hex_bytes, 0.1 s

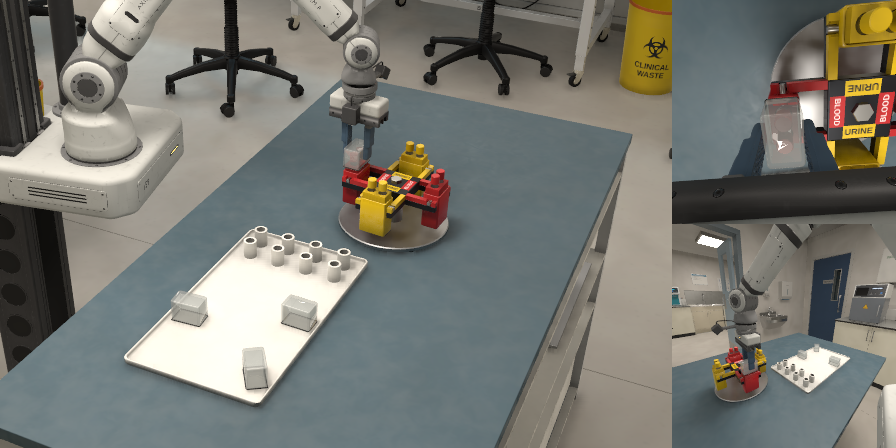R 71 947 1813, 0 100 0, 88 -1 -47, 35. Base. Camera 1093, 2 53 85, 100 -3 0

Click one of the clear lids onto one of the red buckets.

7FF802827800800800FFF800800800
